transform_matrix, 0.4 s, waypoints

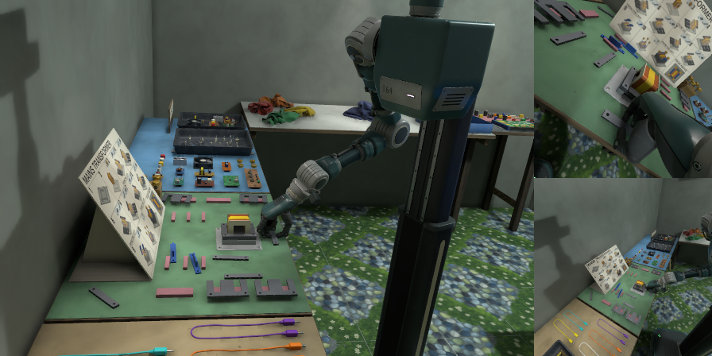R 267 -228 -4, 0 -1 -100, 95 -32 1, 4, tips 18 33 106, 18 59 108, 6 44 68, -10 40 61, -21 40 55. Base. Camera 897 803 644, -47 -81 -35, -88 48 7
matrix: 0.316 0.949 0.003 0.267 0.949 -0.316 -0.008 -0.228 -0.007 0.006 -1.000 -0.004; gripper: 0.004; thumb: 0.018 0.033 0.106; index: 0.018 0.059 0.108; middle: 0.006 0.044 0.068; ring: -0.010 0.040 0.061; little: -0.021 0.040 0.055
base: 0.000 0.000 0.000

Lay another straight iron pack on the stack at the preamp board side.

matrix: 0.266 0.964 0.001 0.270 0.964 -0.266 -0.007 -0.230 -0.006 0.003 -1.000 0.025; gripper: 0.000; thumb: 0.019 0.036 0.105; index: 0.019 0.055 0.106; middle: 0.006 0.044 0.065; ring: -0.010 0.041 0.057; little: -0.021 0.041 0.052
